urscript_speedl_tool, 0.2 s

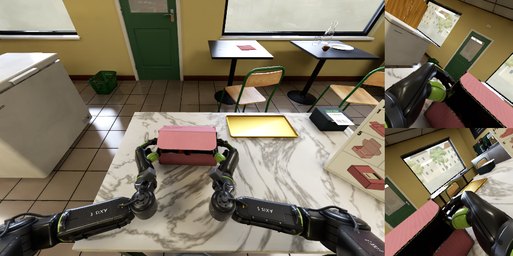R 92 447 381, -39 19 90, 87 -22 43, 1, tips 16 38 124, 25 56 126, 5 52 126, -10 43 56, -22 41 51. L -128 446 386, 46 18 87, 84 22 -49, 1, tips 16 -37 124, 25 -55 126, 6 -51 124, -11 -42 56, -22 -42 51. Base. Camera 549, 0 69 73, 100 0 0

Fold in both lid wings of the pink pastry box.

speedl(in_tool([0.001, 0.003, -0.001, 0.00, 0.00, 0.00]), a=5) # right
rq_move(254) # right
set_thumb([0.003, -0.099, 0.050]) # right
set_index([0.014, 0.058, 0.027]) # right
set_middle([-0.004, 0.053, 0.029]) # right
set_ring([0.000, 0.000, 0.000]) # right
set_little([0.000, 0.000, 0.000]) # right
speedl(in_tool([0.002, -0.001, -0.001, 0.00, 0.00, 0.00]), a=5) # left
rq_move(255) # left
set_thumb([0.012, 0.105, 0.058]) # left
set_index([0.016, -0.052, 0.023]) # left
set_middle([0.007, -0.037, 0.022]) # left
set_ring([0.000, 0.000, 0.000]) # left
set_little([0.000, 0.000, 0.000]) # left
set_base([0.000, 0.000, 0.00])
